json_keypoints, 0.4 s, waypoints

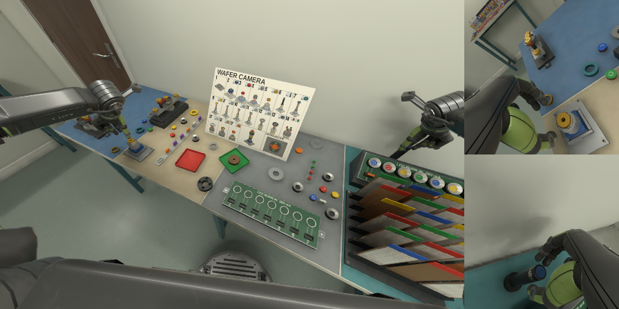R 555 -610 117, 0 0 -100, 34 -94 0, 36, tips 15 21 124, 24 72 125, 6 73 125, -10 40 66, -21 39 60. L 506 483 129, 0 3 -100, -36 -93 -2, 41, tips 15 -19 124, 24 -74 125, 6 -75 125, -10 -40 66, -22 -39 60. Base. Head 6 50. Camera 99 7 546, 63 6 -77, 10 -99 0
{"right": {"points": [555.7, -610.1, 236.6, 545.8, -583.7, 116.6, 565.2, -636.6, 116.6], "thumb": [15.0, 21.1, 124.5], "index": [23.6, 72.4, 125.3], "middle": [6.2, 72.5, 125.1], "ring": [-9.9, 40.0, 66.0], "little": [-21.4, 39.3, 59.7]}, "left": {"points": [505.8, 480.0, 249.0, 494.9, 454.7, 128.3, 516.7, 511.5, 129.8], "thumb": [15.3, -18.8, 124.4], "index": [23.7, -74.4, 125.0], "middle": [6.2, -74.9, 125.2], "ring": [-9.8, -40.0, 65.7], "little": [-21.6, -38.9, 59.5]}, "base": [0.0, 0.0, 0.000], "head": [0.101, 0.880]}

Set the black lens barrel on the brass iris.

{"right": {"points": [556.2, -609.8, 224.9, 546.4, -583.5, 104.9, 565.7, -636.3, 104.9], "thumb": [15.2, 20.8, 124.5], "middle": [6.0, 72.4, 124.9], "ring": [-10.0, 40.1, 65.4], "little": [-20.9, 39.3, 59.0]}, "left": {"points": [507.7, 479.4, 248.8, 495.2, 454.9, 128.2, 516.9, 511.3, 129.6], "thumb": [15.2, -19.1, 124.4], "index": [23.8, -74.9, 124.5], "middle": [6.0, -75.6, 125.8], "ring": [-9.8, -40.0, 65.8], "little": [-21.2, -39.6, 58.9]}, "base": [-0.1, -0.1, -0.001], "head": [0.095, 0.879]}
